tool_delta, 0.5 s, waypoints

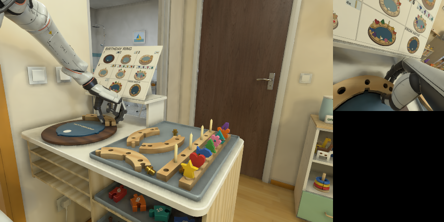R -269 276 905, -4 99 12, 90 -2 43, 42, tips 22 36 176, 34 99 178, 9 99 177, -14 61 79, -31 59 72. Base. Camera 326, 1 24 97, 100 -4 0

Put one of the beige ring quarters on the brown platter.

R499500504500500500485t501510497i500494499m500495499r500500499l501500500 B500500500
